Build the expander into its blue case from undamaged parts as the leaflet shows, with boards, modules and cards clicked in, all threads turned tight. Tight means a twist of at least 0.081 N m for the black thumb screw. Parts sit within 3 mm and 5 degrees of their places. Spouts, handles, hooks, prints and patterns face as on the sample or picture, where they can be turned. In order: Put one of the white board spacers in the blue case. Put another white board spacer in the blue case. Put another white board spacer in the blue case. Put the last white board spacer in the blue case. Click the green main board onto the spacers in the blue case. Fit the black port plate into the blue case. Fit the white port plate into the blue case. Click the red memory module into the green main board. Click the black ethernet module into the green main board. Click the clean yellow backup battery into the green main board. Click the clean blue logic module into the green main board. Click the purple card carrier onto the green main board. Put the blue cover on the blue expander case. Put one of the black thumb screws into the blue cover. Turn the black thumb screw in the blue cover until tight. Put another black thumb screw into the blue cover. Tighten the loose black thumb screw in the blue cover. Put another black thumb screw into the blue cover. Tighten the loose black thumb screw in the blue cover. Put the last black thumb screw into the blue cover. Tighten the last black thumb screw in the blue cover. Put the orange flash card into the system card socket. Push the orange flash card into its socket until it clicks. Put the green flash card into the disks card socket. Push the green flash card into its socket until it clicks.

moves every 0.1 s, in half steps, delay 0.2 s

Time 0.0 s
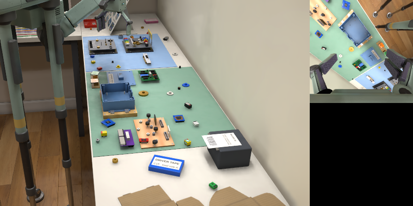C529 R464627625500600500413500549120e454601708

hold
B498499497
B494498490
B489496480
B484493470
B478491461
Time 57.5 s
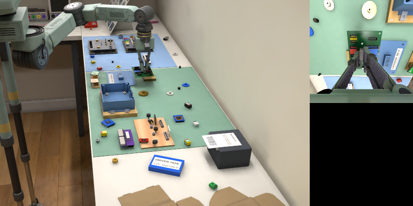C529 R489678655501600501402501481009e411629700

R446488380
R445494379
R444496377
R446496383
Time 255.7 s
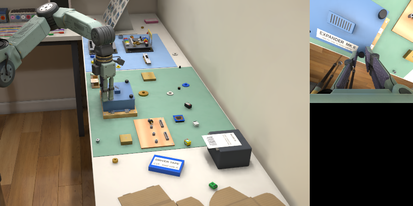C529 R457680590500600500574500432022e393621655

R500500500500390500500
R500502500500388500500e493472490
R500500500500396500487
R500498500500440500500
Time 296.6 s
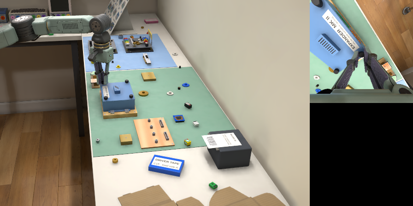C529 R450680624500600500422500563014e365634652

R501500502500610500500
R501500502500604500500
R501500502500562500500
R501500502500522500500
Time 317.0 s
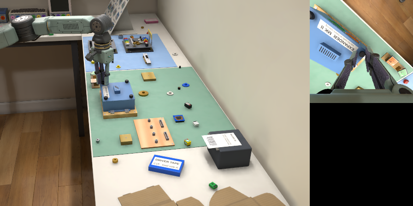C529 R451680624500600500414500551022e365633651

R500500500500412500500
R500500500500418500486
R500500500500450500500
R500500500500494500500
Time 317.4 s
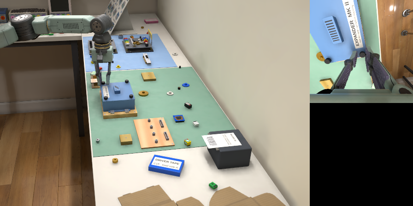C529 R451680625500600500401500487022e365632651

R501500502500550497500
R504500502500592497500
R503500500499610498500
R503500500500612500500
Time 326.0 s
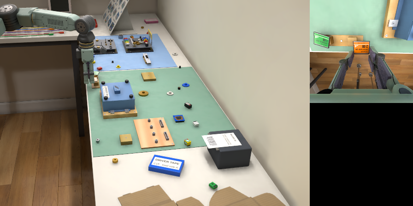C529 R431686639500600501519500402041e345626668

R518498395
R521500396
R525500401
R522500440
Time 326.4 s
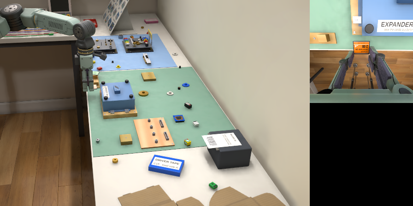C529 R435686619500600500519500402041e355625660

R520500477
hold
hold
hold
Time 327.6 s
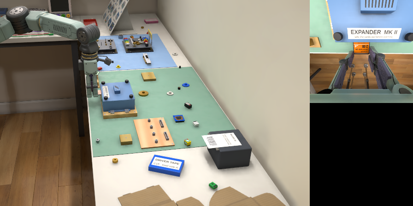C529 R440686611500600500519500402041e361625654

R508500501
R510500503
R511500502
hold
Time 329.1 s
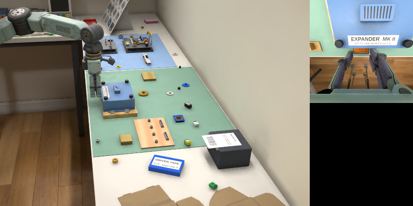C529 R443686611500600500518500402046e362626653

R478500544
R489500536
R497500512
hold
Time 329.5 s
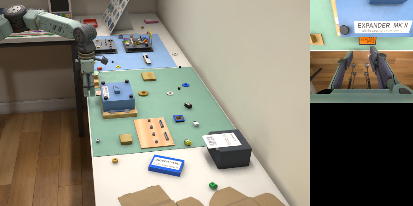C529 R435687617500600500518500402046e355625659

hold
R508500501
R515500503
R518500504
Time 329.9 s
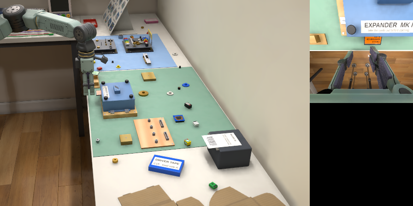C529 R435686617500600500518500402046e356625659

R517500502
R511500502
hold
hold
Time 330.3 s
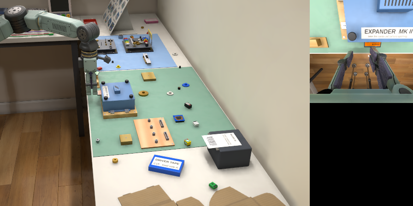C529 R439686618499600500518500402046e358626657

R503484500
R504464502500498500503
R501442512499500498500
R496438528499504498500
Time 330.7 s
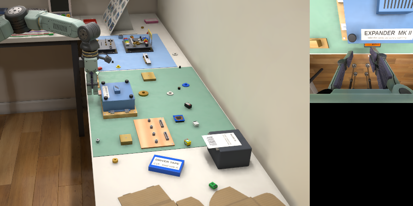C529 R439684618499600500518500402046e358624656

R488462567500508500500
R482492599500514500500
R479514614500518500500
R479522614500518500500
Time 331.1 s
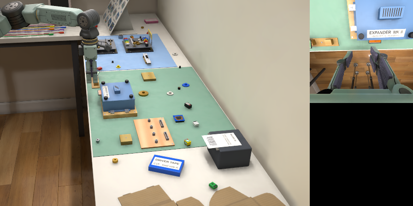C529 R437675632500600500512500401049e352622661

R480526613501518502500
R480528616501518502500
R480526613500518500500
R481526610502518499500
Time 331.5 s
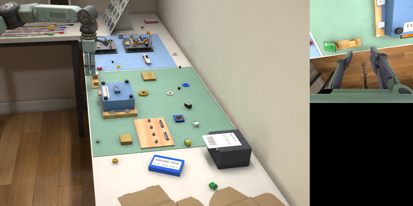C529 R433679653499600500499500400049e344626669

R485520587502514499500
R490514563501508502500
R494508535501504502500
hold
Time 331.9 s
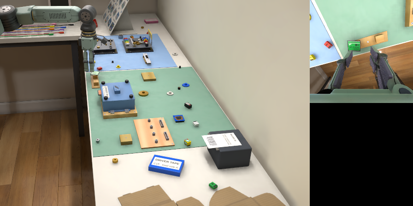C529 R429684675500600500488500401049e340630673

hold
hold
R500500500
hold
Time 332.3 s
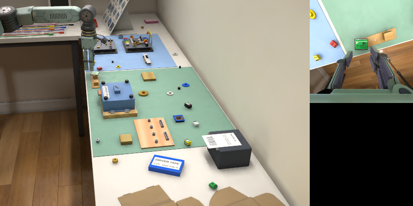C529 R429685677499600500487500401049e339630673

hold
R501512502
R501524502499502498500
R501530502
R501528502
R501516502
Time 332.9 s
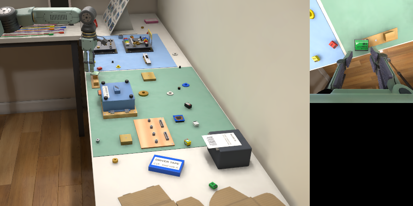C529 R429688678500600500486500401049e339632674

hold
R500500500
hold
hold
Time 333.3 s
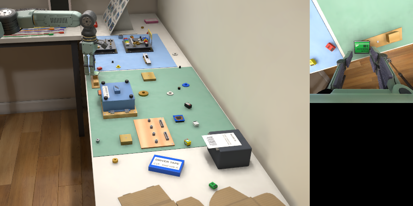C529 R429691678500600500486500401049e339633674

R500504500
R500506500
R500506500
hold
R500500500
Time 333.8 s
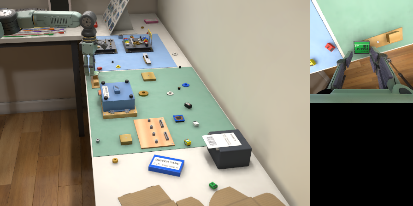C529 R429692678500600500486500401049e339634674

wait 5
R500500500500500500487
hold
R502500499
R500500500
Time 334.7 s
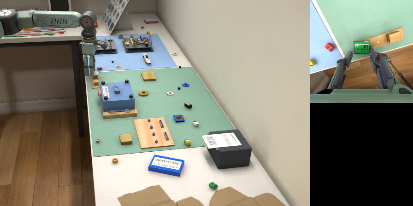C529 R429692678500600499486499401045e339634674

hold
R500500500502500499492
hold
hold
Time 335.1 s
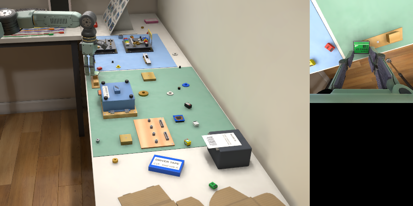C529 R429692678500600500486500401041e339633674

R500500500498500501504
hold
R500500500500500500500
R500500500
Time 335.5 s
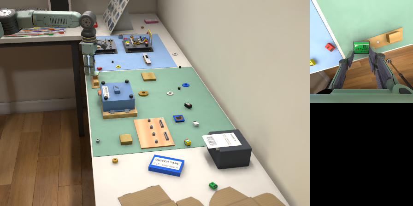C529 R429692678500600500486500401041e339634674

hold
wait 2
R500490500
R500480493500498500500
R501476462500488500500
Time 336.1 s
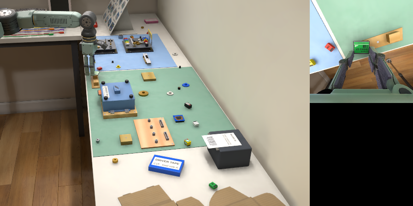C529 R429691678500600500486500401041e339633674

R500480427500480500500
R499486406500474500500
R500488394500470500500
R503492395498470501500
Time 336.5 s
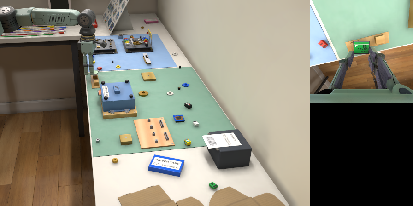C529 R429686661501600500502500400041e339629673

R505494391498472501500
R510494392500482500500
R514496393500494500500
R518500395
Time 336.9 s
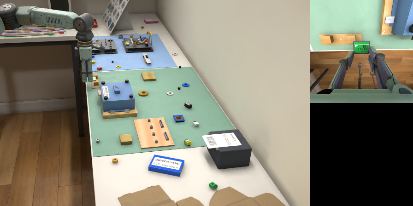C529 R430685640500600501518501402041e344625668

R521500396
R522500393
R523500395
R522500397
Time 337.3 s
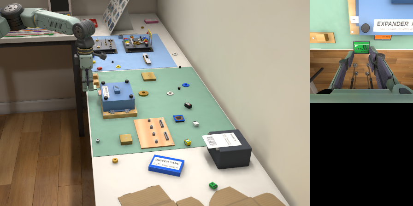C529 R435685617500600501519501402041e355624659

R524500406
R524500439
R520500477
R512500499
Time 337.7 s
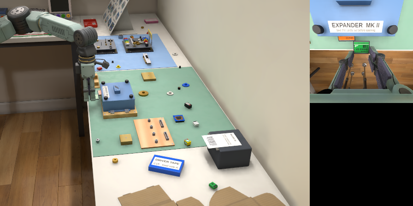C529 R440685598500600501519501402041e365624648

R504500502
hold
hold
hold
R504500502
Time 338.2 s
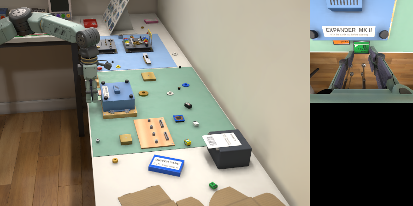C529 R441685598500600500519500402041e366625648

R508500501
R510500500
R510500500
R510500503
R515500503499498498500
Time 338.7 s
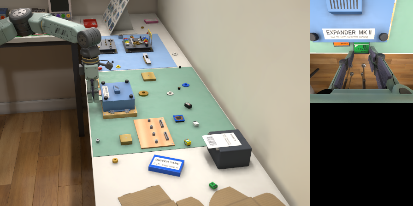C529 R443685598500600500518500402041e367625646

R497500500
R488500497500500500500
hold
hold
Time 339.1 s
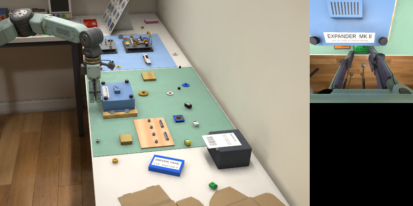C529 R443685598500600500519500402041e366625647

hold
hold
hold
R500498500
R503498500
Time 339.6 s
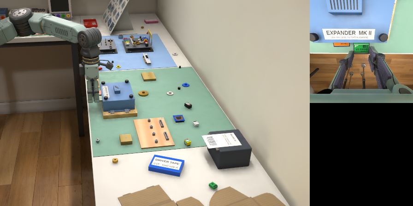C529 R443685598500600500519500402041e366625647

R506498501
R510500503
R512500503
R500500500
R490500497500500500500
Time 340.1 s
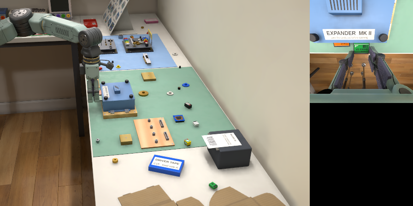C529 R444685599499600500519500402041e367625646

hold
R500500500
hold
hold
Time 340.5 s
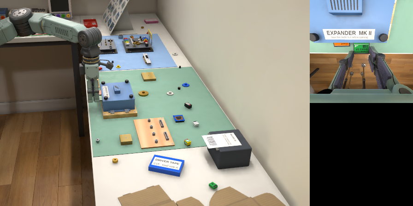C529 R443685598499600500519500402041e367625646

hold
R500502500500500497500
R500504500
R503502500500500500500
R508500501
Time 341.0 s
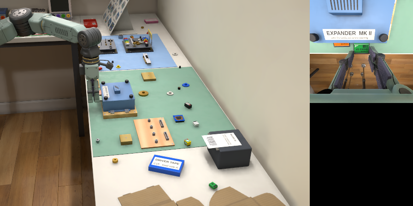C529 R443685598500600500519500402041e366625647

R511502502
R508502501
R508500501
R511500502
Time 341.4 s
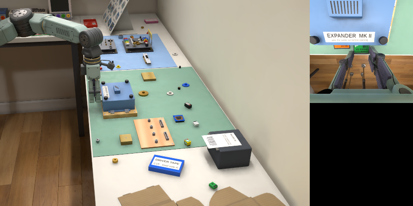C529 R444685599500600500519500402041e367626646

R507502500
hold
hold
R500502500500500500510
R500502500500500500505
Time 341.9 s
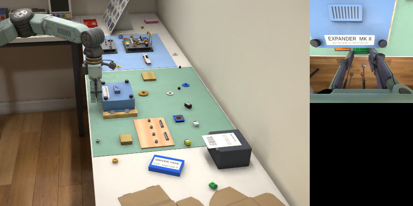C529 R446685599500600500519500402041e368626645

hold
hold
hold
hold
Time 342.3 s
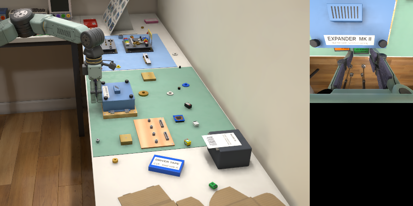C529 R446686599500600500519500402046e368626645

R476504495
R455508497
R460504520
R478500544
R489500536
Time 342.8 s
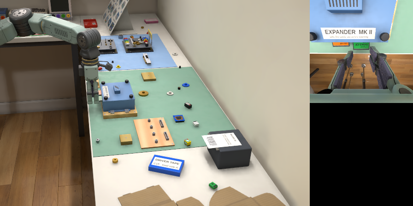C529 R440687599500600500519500402046e364625650

hold
R500500500
hold
R501500502
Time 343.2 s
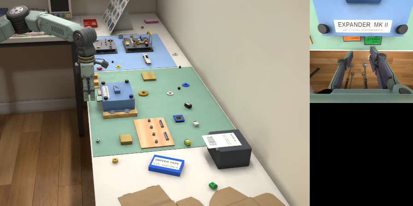C529 R438686604500600500519500402046e361625653

R508500501
R515500503
R518502504
R518500504
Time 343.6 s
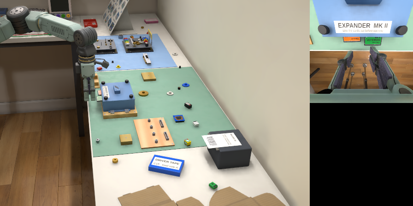C529 R439686605500600500519500402046e362625652

hold
R506502501
hold
hold
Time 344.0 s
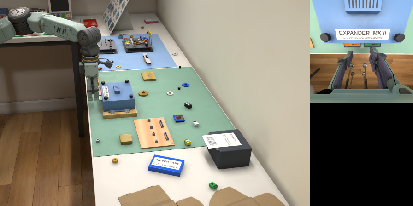C529 R441686605500600500519500402046e363626651

R479480496500498500540
R456458491500498500540
R444432490500500500540
R446424491500500500540e466466518
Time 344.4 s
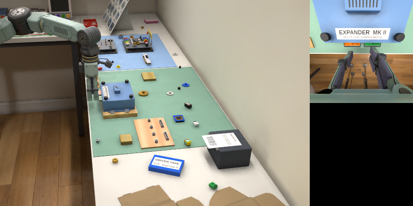C529 R438684605499600500519500402048e361623653

R465448494e481486512
hold
hold
hold
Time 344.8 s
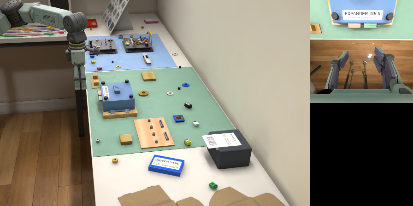C529 R429671603500600500519500402079e356618655

hold
hold
R500500500
hold
